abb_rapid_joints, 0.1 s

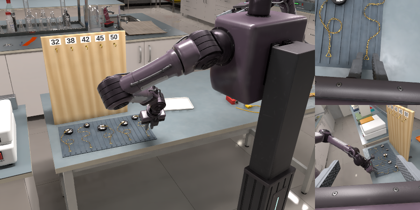R joints 20 56 39 142 -79 39 -75, 335 -151 1383, 31 89 -34, 91 -38 -17, 110. L joints 40 61 -82 114 -27 -44 -85, 434 180 884, 47 -12 -87, -25 -97 0, 17. Torso joints 858. Base. Camera -581 857 1617, 73 -52 -45, -57 -82 2
T_ROB_R: MoveAbsJ [20.0,56.3,38.8,141.5,-79.3,38.5,-75.4], vmax, fine, tool0;
T_ROB_R: g_MoveTo 110.0;
T_ROB_L: MoveAbsJ [39.9,60.6,-82.0,114.0,-26.5,-44.0,-85.2], vmax, fine, tool0;
T_ROB_L: g_MoveTo 17.4;
Set_torso [857.6];
Set_base [0.0,0.0,0.0];

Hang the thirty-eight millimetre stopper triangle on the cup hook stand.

T_ROB_R: MoveAbsJ [20.0,56.2,38.9,141.6,-79.3,38.5,-75.4], vmax, fine, tool0;
T_ROB_L: MoveAbsJ [38.4,59.1,-83.9,110.8,-21.3,-43.2,-89.0], vmax, fine, tool0;
Set_base [-0.1,0.0,0.0];
